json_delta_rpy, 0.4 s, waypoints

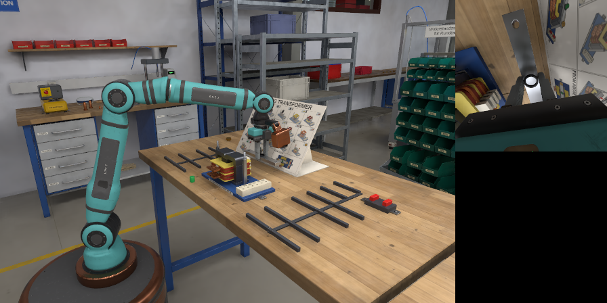R 581 -477 61, -1 0 -100, 96 -27 -1, 30. Base. Camera -443 -1233 495, 70 65 -31, 67 -74 -3

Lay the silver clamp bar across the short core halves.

{"arm": {"position": {"x": -126.3, "y": 10.7, "z": 110.1}, "rotation": {"roll": 0.0, "pitch": -0.2, "yaw": 0.6}, "grip": 0.18}, "base": {"forward": 0.0, "left": -0.2, "turn_left": 0.0}}
